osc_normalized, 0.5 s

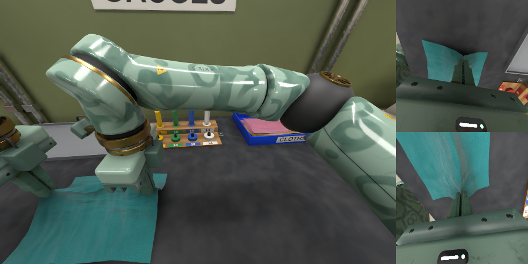R 458 79 65, 0 -1 -100, 99 -11 0, 2. L 473 287 65, 1 0 -100, 99 -11 1, 2. Base. Head -6 36. Camera 291 -8 317, 81 -8 -58, -10 -100 0

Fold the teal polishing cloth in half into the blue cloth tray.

[0.017, -0.035, 0.279, -0.007, -0.087, 0.002, 0.99, 0.018, -0.031, 0.277, -0.012, -0.091, 0.000, 1.00, 0.000, 0.000, 0.000, 0.000, 0.000]
